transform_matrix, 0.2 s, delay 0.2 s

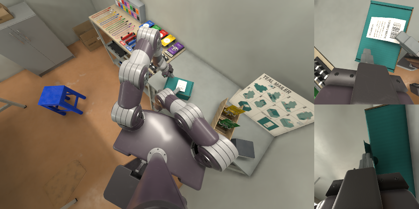R 458 33 103, 91 -41 0, 0 1 -100, 0. L 538 119 134, 26 -47 -84, -96 -17 -20, 0. Base. Camera -6 25 869, 33 14 -93, 39 -92 0
right matrix: -0.409 0.004 0.912 0.458 -0.912 0.012 -0.409 0.033 -0.012 -1.000 -0.002 0.103; gripper: 0.000
left matrix: 0.043 -0.965 0.260 0.538 -0.865 -0.166 -0.473 0.119 0.499 -0.204 -0.842 0.134; gripper: 0.000
base: 0.000 0.000 0.000

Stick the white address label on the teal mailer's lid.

right matrix: -0.409 0.003 0.912 0.458 -0.912 0.012 -0.409 0.032 -0.012 -1.000 -0.002 0.102
left matrix: 0.053 -0.964 0.262 0.543 -0.865 -0.175 -0.470 0.060 0.499 -0.202 -0.843 0.130
